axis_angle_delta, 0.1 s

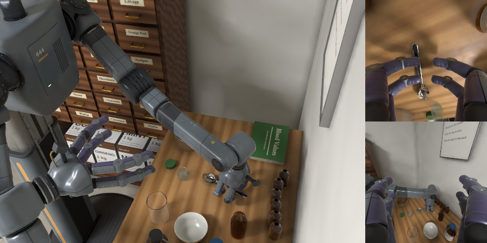R 510 -285 512, 50 86 -7, 87 -50 5, 151, tips 22 -87 176, 22 87 176, -22 87 176, -22 -87 176. L 715 1 17, -9 6 -99, -37 -93 -2, 24, tips 22 21 156, 22 -22 156, -22 -21 155, -22 22 156. Camera 848 -766 1094, -27 68 -68, 95 31 -6

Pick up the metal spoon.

right position: 0.0 0.0 0.0
left position: 1.1 -0.3 0.1; rotation: -0.79 -0.44 0.42 1.5; gripper: 2.4; index: 0.0 0.0 0.0; middle: 0.0 0.0 0.0; ring: 0.0 0.0 0.0
